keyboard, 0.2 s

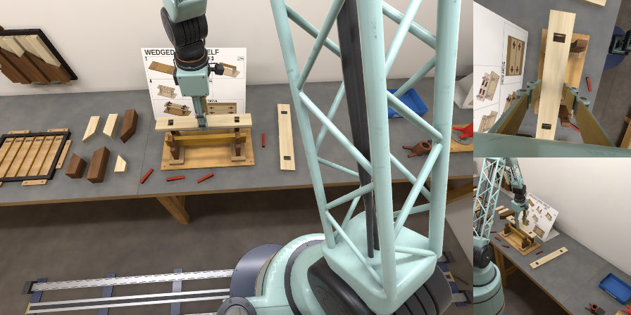R -123 615 533, 0 100 0, 6 0 -100, 57. Base. Camera 780, 0 86 51, 100 0 0

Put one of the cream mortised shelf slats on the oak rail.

> f5 x10
